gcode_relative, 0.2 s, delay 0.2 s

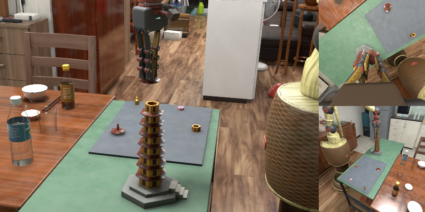R 559 242 328, 0 -1 -100, -50 -86 0, 18. Base. Camera 337 1301 649, 17 -92 -37, -98 -19 2

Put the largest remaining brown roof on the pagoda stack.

G91 G1 X-9.7 Y33.7 Z-5.6 A0.0 B0.0 C0.0 S10.6
